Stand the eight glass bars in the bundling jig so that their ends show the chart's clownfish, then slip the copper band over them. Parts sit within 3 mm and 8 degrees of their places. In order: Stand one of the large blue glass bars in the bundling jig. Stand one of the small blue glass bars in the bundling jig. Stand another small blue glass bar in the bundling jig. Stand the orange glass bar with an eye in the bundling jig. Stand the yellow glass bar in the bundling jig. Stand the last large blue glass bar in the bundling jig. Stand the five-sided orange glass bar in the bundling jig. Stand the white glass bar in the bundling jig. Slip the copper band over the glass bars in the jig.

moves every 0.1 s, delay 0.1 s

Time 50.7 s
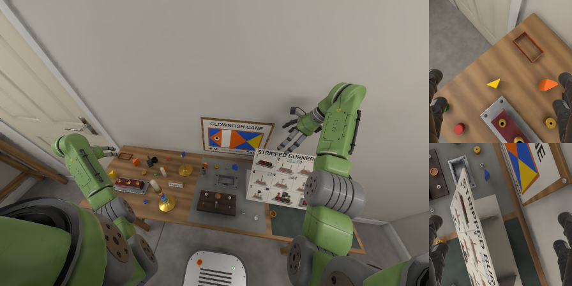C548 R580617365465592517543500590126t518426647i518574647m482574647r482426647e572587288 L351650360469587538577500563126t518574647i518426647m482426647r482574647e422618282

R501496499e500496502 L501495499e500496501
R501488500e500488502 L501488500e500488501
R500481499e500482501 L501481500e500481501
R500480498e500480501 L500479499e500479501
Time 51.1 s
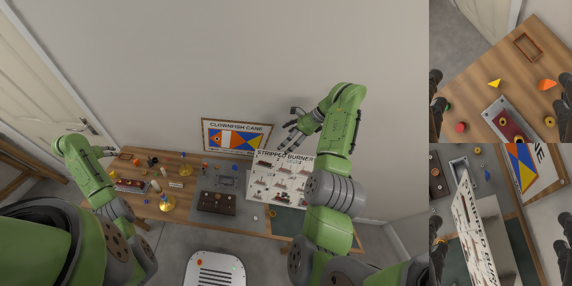C548 R580616365465592517543500590126t518426647i518574647m482574647r482426647e573586289 L352650360469587538577500563126t518574647i518426647m482426647r482574647e422618282

R500483498e500483501 L500482498e500482501
R501489498 L500489498e500490501
hold
hold
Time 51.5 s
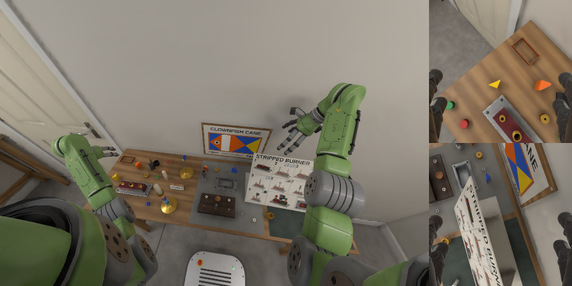C548 R580617365465592517543500590126t518426647i518574647m482574647r482426647e572587289 L351650360469587538577500563126t518574647i518426647m482426647r482574647e422619282

R500500499
L501499499
Lt500499500i500501500m500501500r500499500
L503502493498501499500t500494500i500506500m500506500r500494500
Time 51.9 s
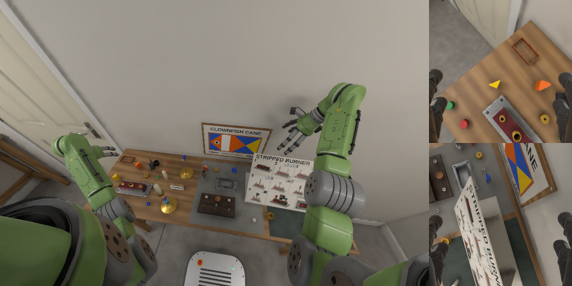C548 R580617365465592517543500590126t518426647i518574647m482574647r482426647e572587288 L351650360469587538577500563126t518574647i518426647m482426647r482574647e422618282

L507507485496504496500t500489500i500512500m500512500r500488500
L512514477493506494500t500489500i500511500m500511500r500489500
L515519471490507493500t500491500i500511500m500511500r500489500
L517522467488509492500t500494500i500511500m500511500r500489500
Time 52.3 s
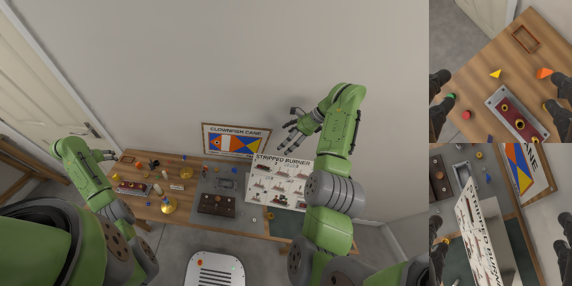C548 R580616365465592517543500590126t518426647i518574647m482574647r482426647e572587288 L355654354475591534581500559110t518563647i518437647m482437647r482563647e422619280

L519524465487510491500t500495500i500511500m500511500r500489500
L519523465486509492500t500495500i500511500m500511500r500489500
L518522467486508493500t500493500i500511500m500511500r500489500
L517520470488508493500t500492500i500511500m500511500r500489500
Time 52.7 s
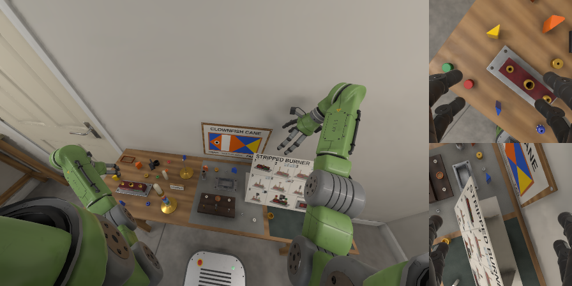C548 R580616365465592517543500590126t518426647i518574647m482574647r482426647e572587289 L363664339489598519588501548089t518555647i518450647m482450647r482550647e424620276

L515517474490507494500t500491500i500511500m500511500r500489500
L512514479491505496500t500491500i500512500m500512500r500488500
L509511483493504497500t500491500i500505500m500505500r500495500
L506506489496503498500t500492500i500505500m500505500r500495500
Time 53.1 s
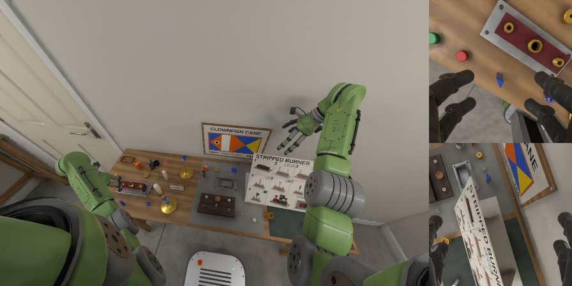C548 R580616365465592517543500590126t518426647i518574647m482574647r482426647e572587289 L369672328498600504592500538065t518544647i518464647m482464647r482536647e427621274

L503502495498501499500t500489500
Lt500495499i500510498m500510498r500490498
Lt500484496i500526492m500526492r500474492
L500500499t500499500i500501500m500501500r500499500
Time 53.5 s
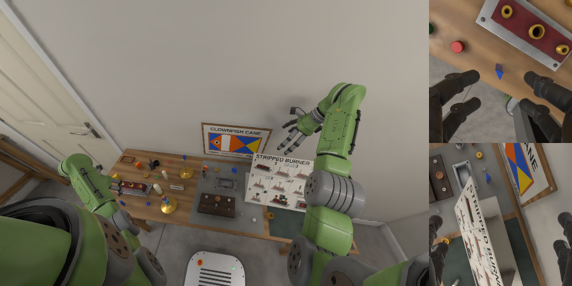C548 R580616365465592517543500590126t518426647i518574647m482574647r482426647e572587289 L371674325500600500593500536047t518533647i518470647m482470647r482530647e427621273

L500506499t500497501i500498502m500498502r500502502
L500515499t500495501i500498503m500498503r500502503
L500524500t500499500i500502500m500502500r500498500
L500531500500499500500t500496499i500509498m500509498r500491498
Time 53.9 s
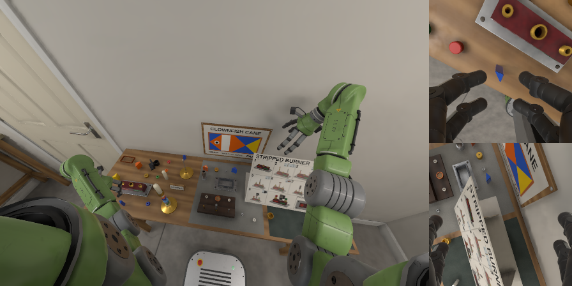C548 R580616365465592517543500590126t518426647i518574647m482574647r482426647e572587289 L371678325500600500593500536033t518526646i518477646m482477646r482523646e427622273

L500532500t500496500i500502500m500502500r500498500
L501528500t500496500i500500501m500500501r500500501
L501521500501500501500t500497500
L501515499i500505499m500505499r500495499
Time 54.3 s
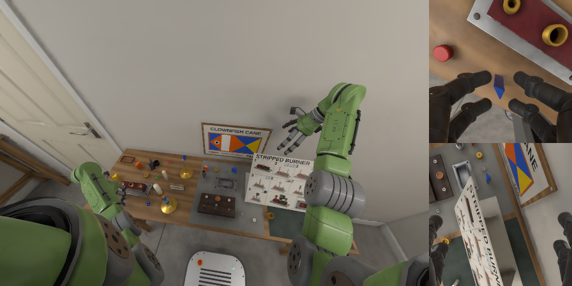C548 R580616365465592517543500590126t518426647i518574647m482574647r482426647e572587288 L371691326501600499593500537024t518521646i518482646m482482646r482518646e427626274

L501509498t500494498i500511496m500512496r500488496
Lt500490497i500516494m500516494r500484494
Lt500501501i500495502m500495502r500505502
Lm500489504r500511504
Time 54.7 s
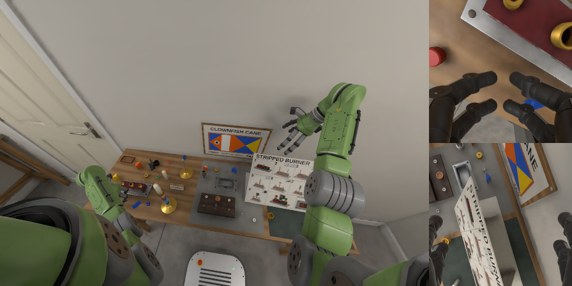C548 R580616365465592517543500590126t518426647i518574647m482574647r482426647e572587289 L371696326500600500593500537008t518515644i518491643m482491643r482509643e427627273

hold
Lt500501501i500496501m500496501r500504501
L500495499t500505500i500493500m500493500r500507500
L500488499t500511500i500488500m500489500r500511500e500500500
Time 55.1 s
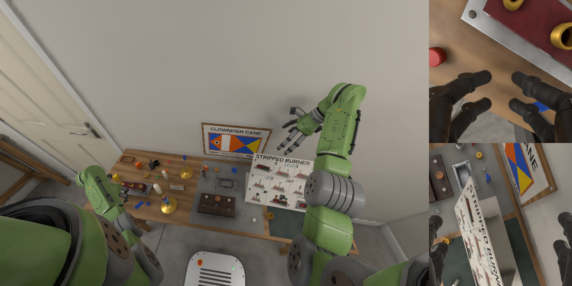C548 R580616365465592517543500590126t518426647i518574647m482574647r482426647e572587289 L371696326500600500593500537022t518519647i518482647m482481647r482519647e427627273

L500481499t500511500i500489500m500489500r500511500e500498500
L501475499e500495501
L500473499t500502500
L500477499
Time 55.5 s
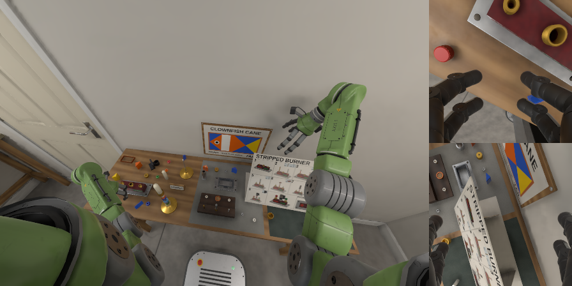C548 R580616365465592517543500590126t518426647i518574647m482574647r482426647e572587288 L371688326500600500593500537044t518531647i518470647m482470647r482530647e427626273

L500484499
hold
hold
hold
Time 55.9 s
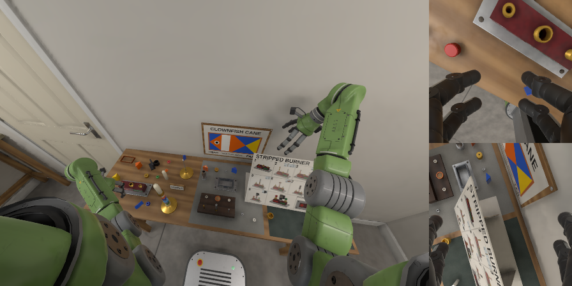C548 R580617365465592517543500590126t518426647i518574647m482574647r482426647e572587289 L371681326500600500593500537046t518531647i518469647m482469647r482531647e427624273

R502500498500499500500
R507506493502492500500t500506500i500494500m500494500r500506500
R513512486505485499500t500512500i500488500m500488500r500512500
R519517481507479499500t500511500i500489500m500489500r500511500
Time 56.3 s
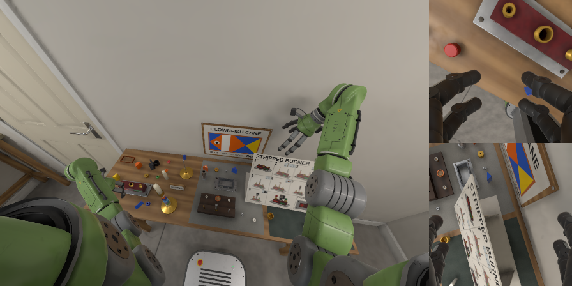C548 R581618364464592516539499592126t518428647i518572647m482572647r482428647e573587288 L371682326500600500593500537046t518531647i518469647m482469647r482531647e427624273

R522519478508475499500t500509499i500490499m500490499r500510499 L501498499
R524520476509473499500t500506500i500489500m500489500r500511500
R524519475510473499500t500505500i500489500m500489500r500511500e511509489 Le500499501
R525518474512474498500t500506500i500488500m500488500r500512500e510512487
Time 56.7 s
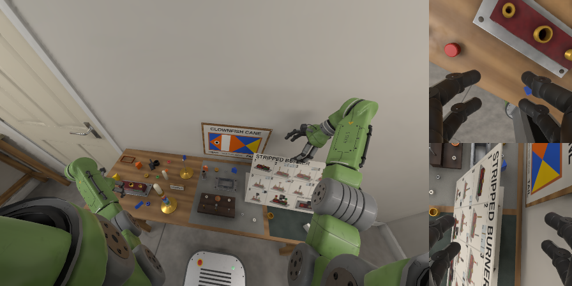C548 R590626355460591514504486599099t518442647i518557647m482557647r482443647e576588282 L371681326500600500593500537046t518531647i518469647m482469647r482531647e427624273

R524516474514475498500t500507500i500489500m500489500r500511500e508511484
R523514473515477497500t500508500i500489500m500489500r500511500e506513482 Le500500501
R523514472515478497500t500508500i500488500m500488500r500512500e506511482
R524515470513477498500t500509500i500488500m500488500r500512500e508508485
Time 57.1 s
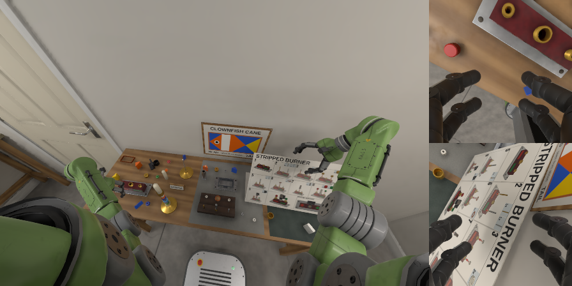C548 R601633344458589518467466588077t518450647i518543647m482543647r482457647e579593274 L371681326500600500593500537046t518531647i518469647m482469647r482531647e427623273

R525518469511477498500t500509500i500488500m500488500r500512500e510503489
R524520469507476495500t500509500i500488500m500488500r500512500e509501492
R523521469503476492500t500511500i500495500m500495500r500505500e506502495
R521523469500476490500t500512500i500494500m500494500r500506500e503504496
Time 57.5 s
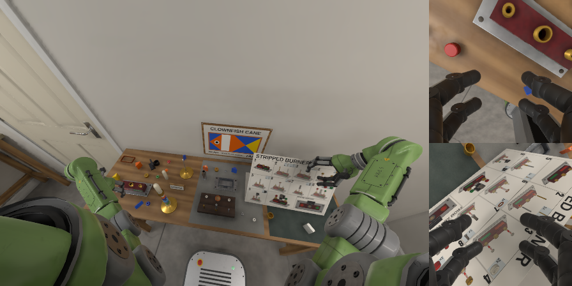C548 R611641331455588518438455564051t518461647i518528647m482528647r482472647e583596269 L371681326500600500593500537046t518531647i518469647m482469647r482531647e427623274

R520522470499475488500t500512500e499504496
R520522469499474487500t500502499i500494499m500494499r500506499e497505495
R521522469498473487500t500505498i500488497m500488497r500512497e496507494
R522522469498473488500t500501500i500499500m500499500r500501500e496507495
